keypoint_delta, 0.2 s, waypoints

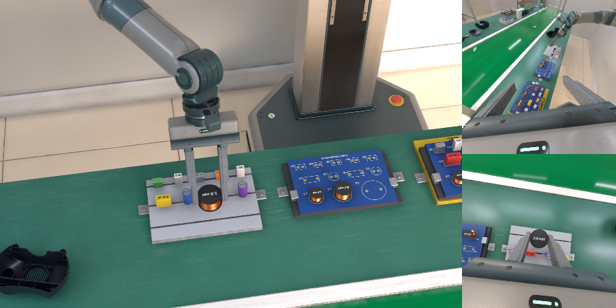R -64 1214 893, 5 92 -38, -99 -1 -14, 46. L 575 994 1061, -76 58 -31, -54 -29 79, 128. Base. Camera 1306, -1 77 63, 100 2 0

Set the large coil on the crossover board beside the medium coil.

R571499514491500498511501501 L500500500500500500500499500 B500500500
